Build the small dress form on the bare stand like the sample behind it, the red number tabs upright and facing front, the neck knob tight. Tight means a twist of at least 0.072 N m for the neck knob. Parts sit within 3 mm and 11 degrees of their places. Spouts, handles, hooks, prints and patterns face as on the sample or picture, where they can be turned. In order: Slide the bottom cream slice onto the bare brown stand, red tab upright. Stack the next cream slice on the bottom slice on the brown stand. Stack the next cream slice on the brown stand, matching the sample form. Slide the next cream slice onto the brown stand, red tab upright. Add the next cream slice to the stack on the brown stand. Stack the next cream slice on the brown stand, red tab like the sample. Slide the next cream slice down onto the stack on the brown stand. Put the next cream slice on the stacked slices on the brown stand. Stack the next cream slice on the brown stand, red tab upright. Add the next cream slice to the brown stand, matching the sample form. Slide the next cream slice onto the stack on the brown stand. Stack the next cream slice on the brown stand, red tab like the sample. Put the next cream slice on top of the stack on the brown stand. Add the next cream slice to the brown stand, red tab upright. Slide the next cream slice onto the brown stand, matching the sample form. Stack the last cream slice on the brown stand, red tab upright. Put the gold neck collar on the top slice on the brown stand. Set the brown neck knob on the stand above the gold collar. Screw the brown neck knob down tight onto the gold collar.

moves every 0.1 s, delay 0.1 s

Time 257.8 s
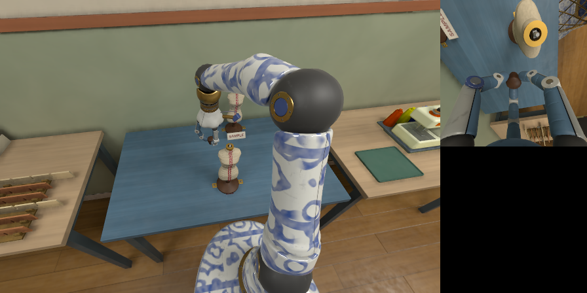C549 R493622368500600501446501416022t500482646i516509646m483510646e531534297

R526474485499484500500
R524482486499489500500
R520490488499494499500
R511496494
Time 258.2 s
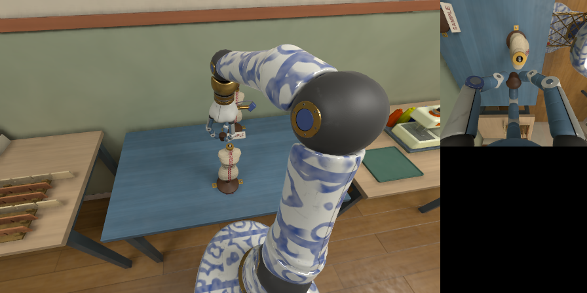C549 R504612361499600500463500407022t500482646i516509646m483510646e533530287

R504499498
R501500500
hold
hold
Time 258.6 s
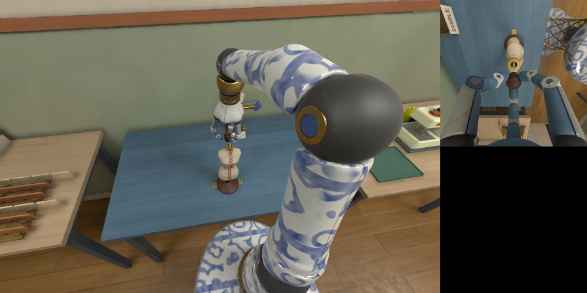C549 R506611360500600500464500407022t500482646i516509646m483510646e533530286

hold
hold
R504504500
R508508501
R507510501
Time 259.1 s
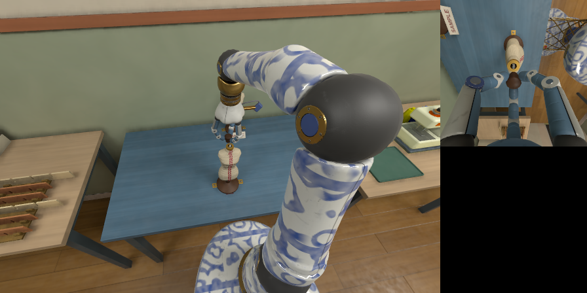C549 R508613360500600500464500407022t500482646i516509646m483510646e533530286

R503510500
R501509500
R500507501
R500507500t500510496i487491493m513492493
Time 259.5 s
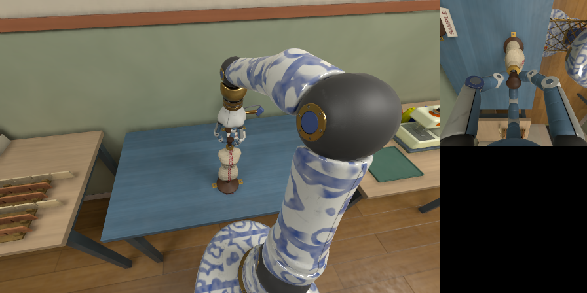C549 R509617361500600500464500407022t500482646i516509646m483510646e533530287

R500506499
R500504500
hold
hold
R499502500500504500500
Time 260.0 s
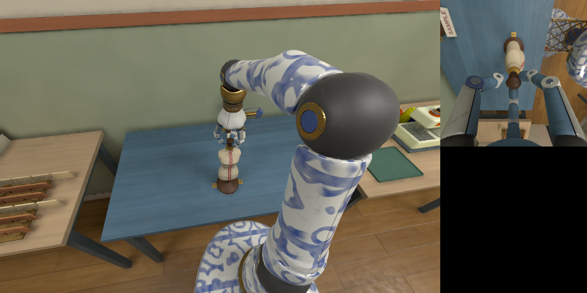C549 R509618361500600500464500407022t500482646i516509646m483510645e533530288

R499502500500511500500
R500502500500528501500
R500502500500546501500
R500502501500554500500
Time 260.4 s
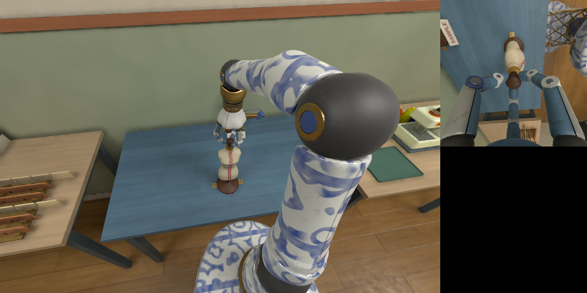C549 R509618361500600500438500422022t500482646i516508646m483510645e533530287

R500502501499555500500
R500502501500555500500
R500502501500555500500
R500502501500556500500
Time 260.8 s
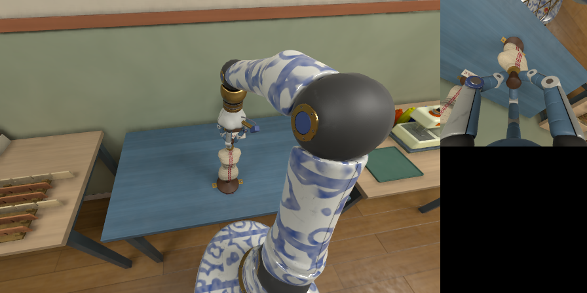C549 R509618361500600500400500493022t500482646i516509646m483510645e531530287

R500502501500555500500
R500502501500555500500
R500502501500555501500
R500502501500555501500t500511495i485493493
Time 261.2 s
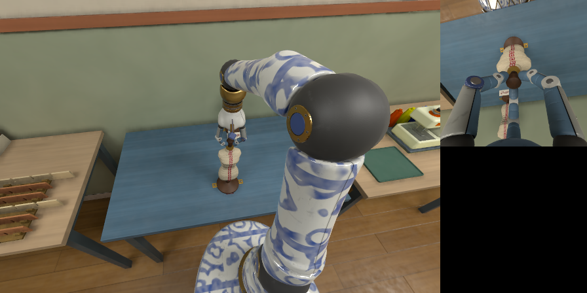C549 R508618361500600500427500568022t500482646i516508646m483510645e530530287

R501502501500555500500
R501502501500555500500
R501502501500556500500
R501502501500555500500
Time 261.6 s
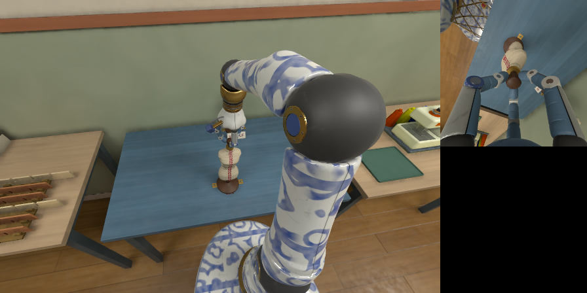C549 R508618361500600500501500600022t500482646i516509646m483510645e529530286

R501502501500555500500
R501502500500556500500
R501502500500556500500
R501502500500556500500
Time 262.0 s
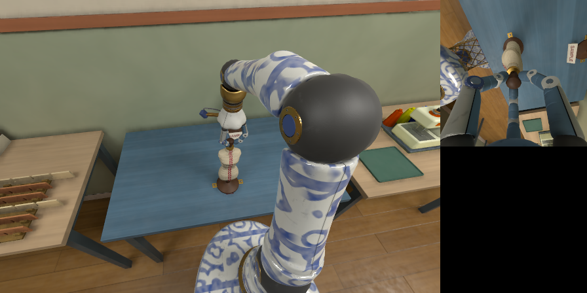C549 R508618361500600500575500567022t500482646i516509646m483510645e528530286

R501502500500555500500
R501502500499555500500
R501502500499555500500
R501502500500555500500
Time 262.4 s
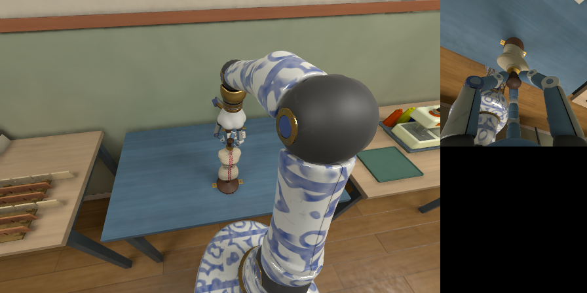C549 R508618361499600500599501490022t500482646i516509646m483510645e527530286

R501501499500555500500
R500501499499556500500
R500501500499551500500
R500499500500533499500
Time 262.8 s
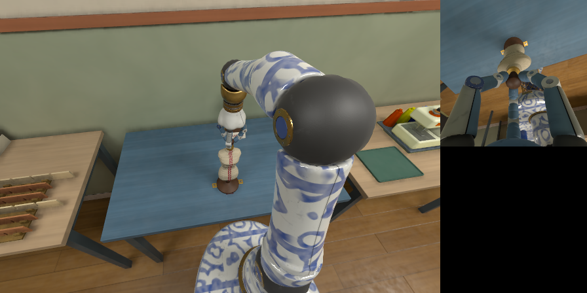C549 R509618361499600500560501420022t500482646i516509646m483510645e526530285

R500497499
R500497500500502500500
hold
hold
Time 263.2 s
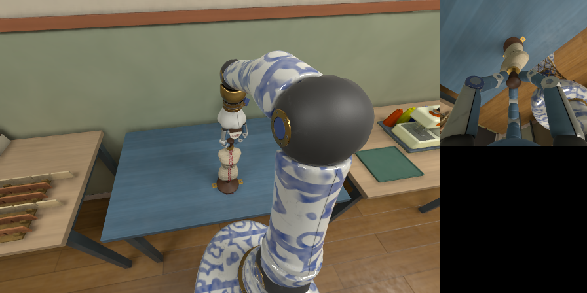C549 R509618361500600500544500410022t500482646i516509646m483510646e526530285

R500499500500499500500t500508497i490494495m509494496
R500501500500498500500t500503499i496498499m503498499
R500502500500495500500t500499500i501500500m499500500
R500503499500489500500t500499500i501501500m499501500
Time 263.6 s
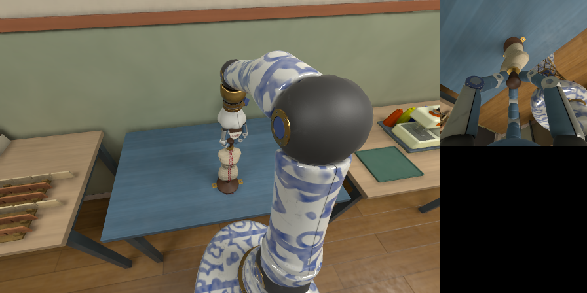C549 R509618361500600500546500411023t500481646i516510647m482510646e526530285

R500503499500473500500t500498500i502501500m499501500
R500502500499457500500t500497500i502501500m498501500
R500502500499450500500t500496500i504502500m497502500
R500501500500448500500t500496500
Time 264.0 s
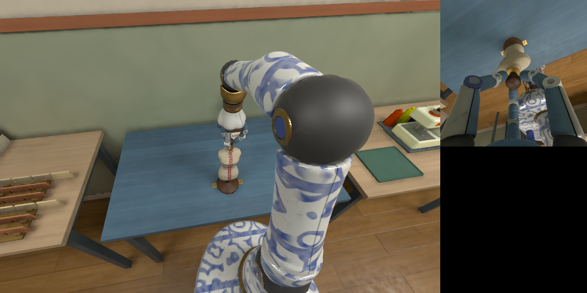C549 R509619361500600500582500442028t500478646i518511647m480511646e526530286

R500499499500448500500i503502500m499501500
R500499500500449500500i502501500
R500500500500449500500t500499500
R500500500500449500500
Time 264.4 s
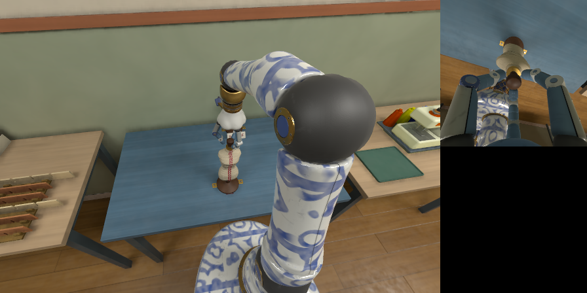C549 R509619361500600500599500517034t500475646i522512647m478512646e527530286

R501500500500449500500m500501501
R500500500500449500500
R500500500500448500500
R500500500500448500500
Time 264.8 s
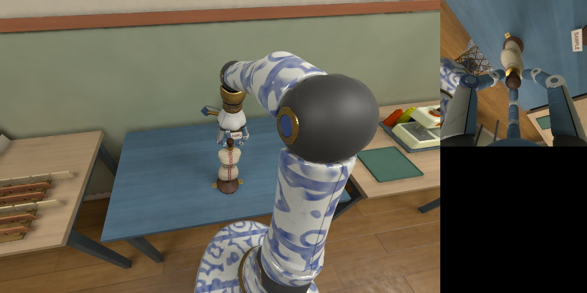C549 R509619361500600500558499581035t500475646i522513647m478513647e528530286

R500500500500449500500
R500500500499449500500
R500500500499449500500
R500500500500449500500
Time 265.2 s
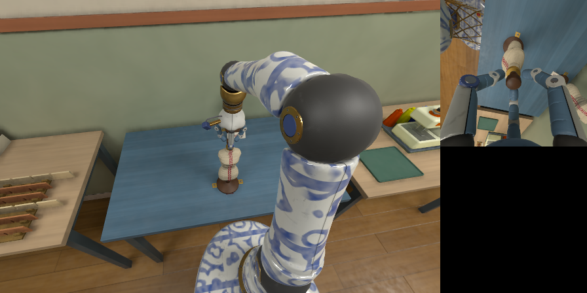C549 R509619361500600500484500599035t500475646i522513647m478513647e529530286

R501499500500449500500
R500499500500449500500
R500500500500448500500
R500500500500448500500
